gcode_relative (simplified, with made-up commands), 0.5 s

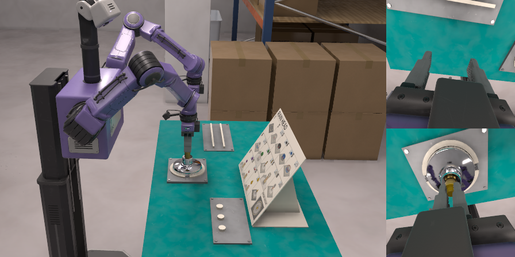R 408 26 109, 0 0 -100, 0 -100 0, 12. L 418 327 157, 0 0 -100, 0 -100 0, 66. Base. Camera 473 -1591 937, -3 91 -42, 100 4 2

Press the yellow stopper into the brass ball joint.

T1 G91 G1 X-0.5 Y-0.6 Z0.2 A0.0 B0.0 C0.0 S32.4
